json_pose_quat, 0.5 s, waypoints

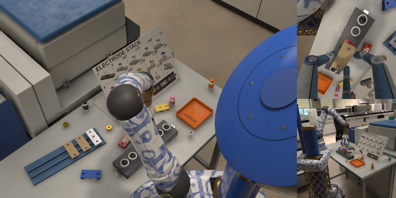R 126 -310 989, 0 13 -99, 64 -76 -10, 45, tips 0 -34 147, 25 14 145, -24 14 146. Base. Camera 173 466 2111, -5 -64 -77, -100 8 0
{"arm": {"position": [0.126, -0.310, 0.989], "rotation": [0.064, -0.937, -0.343, -0.022], "gripper": 0.045, "thumb": [0.000, -0.034, 0.147], "index": [0.025, 0.014, 0.145], "middle": [-0.024, 0.014, 0.146]}, "base": [0.000, 0.000, 0.000]}

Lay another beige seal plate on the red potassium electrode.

{"arm": {"position": [0.126, -0.308, 0.945], "rotation": [0.011, -0.939, -0.343, 0.003], "gripper": 0.042, "thumb": [0.000, -0.032, 0.147], "index": [0.026, 0.013, 0.146]}}
